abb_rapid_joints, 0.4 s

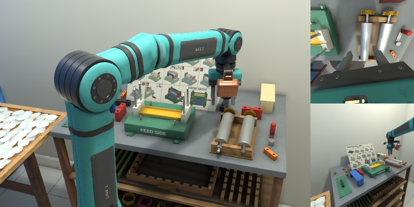R joints 46 -1 102 -2 81 140, 458 -419 145, -6 1 -100, -10 -99 -1, 61. Base. Camera -545 -185 737, 86 1 -50, -2 -100 -5
MoveAbsJ [45.9,-0.6,102.1,-1.7,81.1,140.3], vmax, fine, tool0;
g_MoveTo 61.0;
Set_base [0.0,0.0,0.0];

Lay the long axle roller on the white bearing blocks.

MoveAbsJ [46.5,2.5,102.3,-4.2,84.2,155.3], vmax, fine, tool0;
